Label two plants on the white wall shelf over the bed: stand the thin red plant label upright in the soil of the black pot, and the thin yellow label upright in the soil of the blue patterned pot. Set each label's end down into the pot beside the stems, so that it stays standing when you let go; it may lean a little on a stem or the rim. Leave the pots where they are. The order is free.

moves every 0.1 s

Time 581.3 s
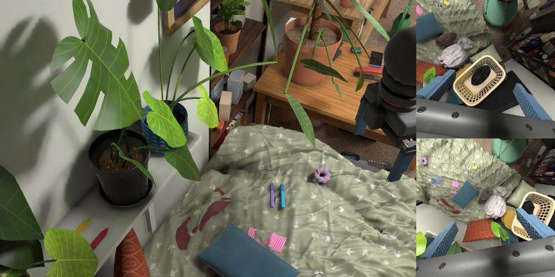C545 R578648386500600500528500404110e677603465 L580662289500600500528500404110e637595176

R502499499 L502499499
R496502499500501502500
R486509499499503504500
R473518499498505508500e481503501
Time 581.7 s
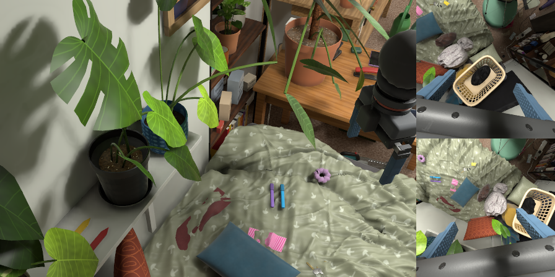C545 R574651386496600499525500403110e676604465 L580662289500600500528500404110e636595176

R460525498497507511500e477503500
R453530498497509513500e473503499
R450532499498510514500e471503498
R452530499498509514500e471501497
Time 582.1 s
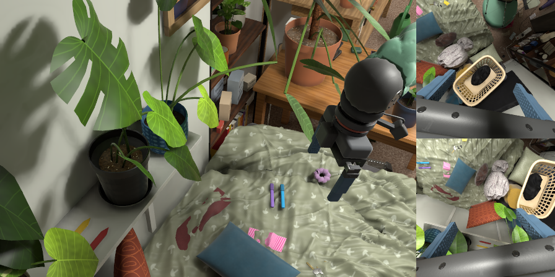C545 R554664386479598497513500401110e668605465 L580662289500600500528500404110e636595176

R453530498498509514500e469500495
R453529499499509514500e467497492
R451530499500509515500e464496488
R451530499500509515500e463494485
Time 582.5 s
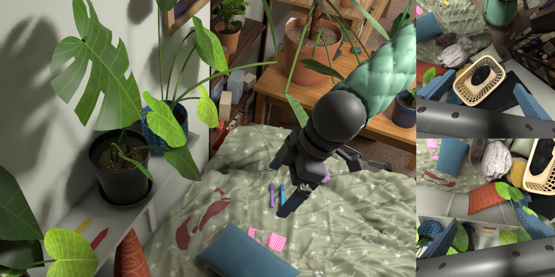C545 R533677386461592500500500400110e657603462 L580662289500600500528500404110e637595176

R451531499500509514500e459493482
R451529500500508514500e457492480
R452529501501508514500e454494478
R452529501501508513500
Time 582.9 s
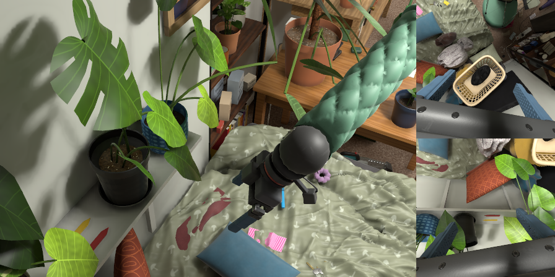C545 R513690387445583507488500401110e642600454 L580662289500600500528500404110e637595176

R452528501502508513500
R451527502502508513500
R452527503502508512500
R452526504502508511500
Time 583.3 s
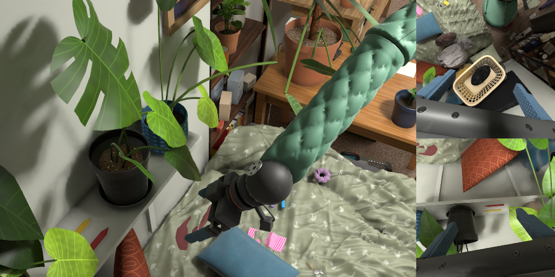C545 R492702388434574516476500403110e623601446 L580662289500600500528500404110e637595176

R451525505503507511500
R450524505503507511500
R451524505503507510500
R451524506503507510500
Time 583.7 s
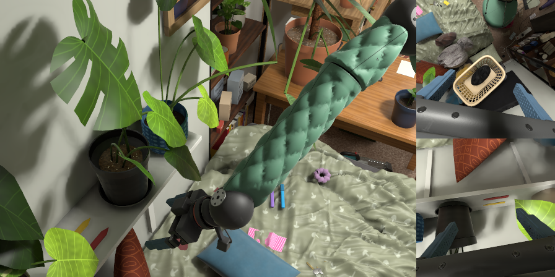C545 R470713391427563526466500406110e604610438 L580662289500600500528500404110e637594176

R450523507503506510500
R459518505503505508500
R471512503502504506500
R485505502
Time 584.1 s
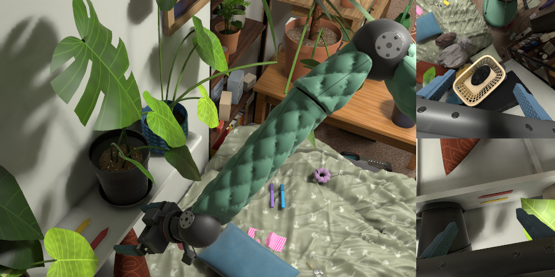C545 R454722393424555533460500408110e589618430 L580662289500600500528500404110e637594176

hold
R502497500
hold
R501498499
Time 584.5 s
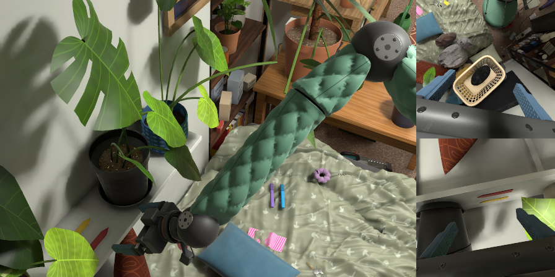C545 R454721394423555533460499408110e588619429 L581662289500600500528500404110e637594176

hold
hold
R501497498
hold
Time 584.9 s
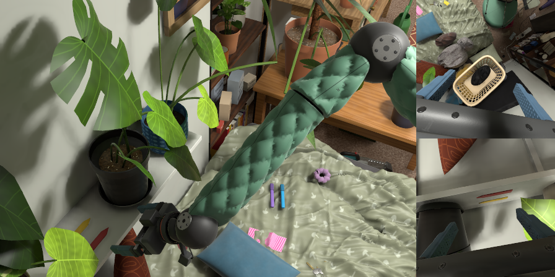C545 R453722393423555533460500408110e588619429 L580662289500600500528500404110e637594176

hold
hold
R502497500
R501498499501500501495
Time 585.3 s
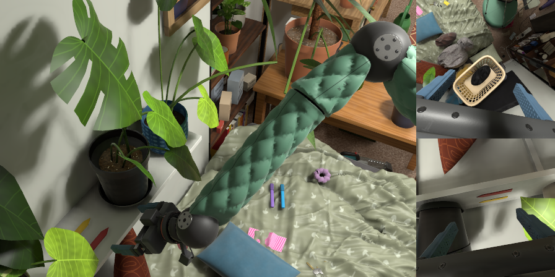C545 R454721393423555533460500408110e588619429 L580662289500600500528500404110e637594176

R497502498501497502500
R491508497501493503483
R482513498502489504500
R476517498502487505485
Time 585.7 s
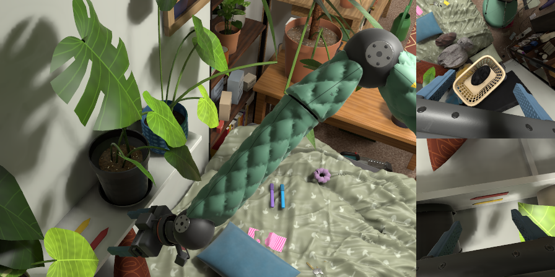C545 R448726392418550526470500404083e586623430 L580662289500600500528500404110e637594176

R472519500502487506500
R470518503501488506497
R469517506501490505500
R472514507500492504500
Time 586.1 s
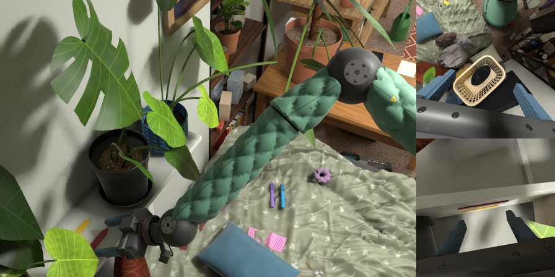C545 R434734394411544513485501401075e580636432 L580662289500600500528500404110e637594176

R481511506500496502500
R490509504
R497503500500499500500
hold
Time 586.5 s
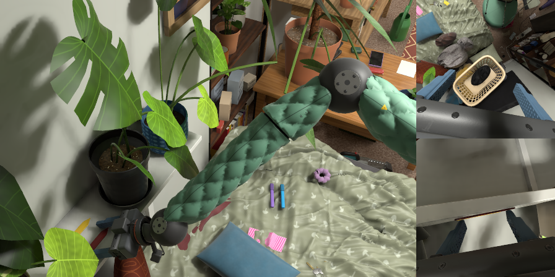C545 R430738396411544511488500401075e577642431 L580662289500600500528500404110e637594176

hold
hold
R501498500
R501498500
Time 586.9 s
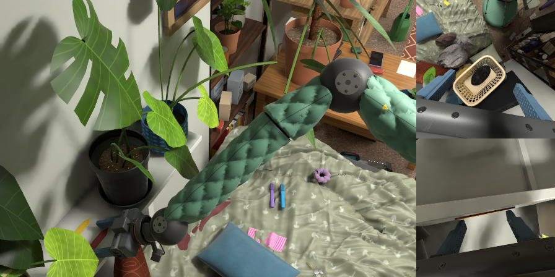C545 R430738396411544511488500401075e577642432 L580662289500600500528500404110e637594176

hold
R503497500
hold
hold
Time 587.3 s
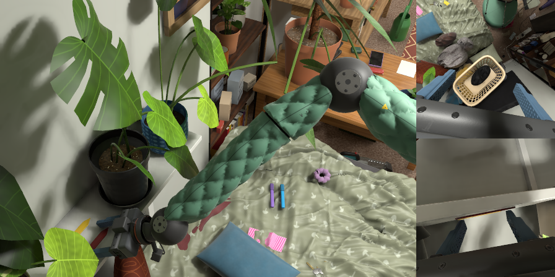C545 R430738396411544511488500401075e578642432 L580662289500600500528500404110e637594176

hold
hold
R501499499
R501500499
R502501499
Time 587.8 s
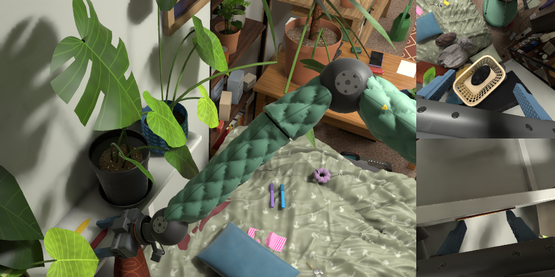C545 R430738396411544511488500401075e577642432 L580662289500600500528500404110e637594176

R502501500
R502501500
R502497499
hold
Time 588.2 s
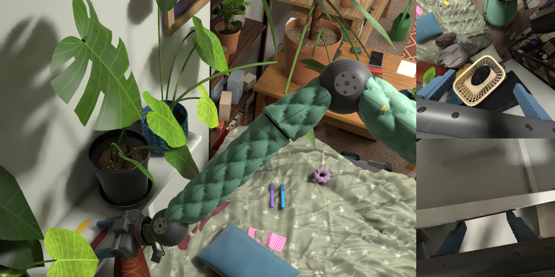C545 R430739396411543511488500401075e577643432 L580662289500600500528500404110e637594176

hold
R502498500
hold
hold
R502498500
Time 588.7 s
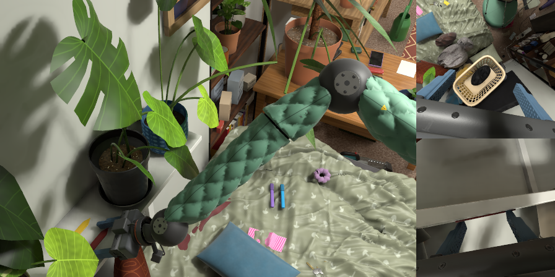C545 R430739396411544511488500401075e577642432 L580662289500600500528500404110e637594176

hold
L502499499
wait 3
R497498500500500499486
R493498499500501498473
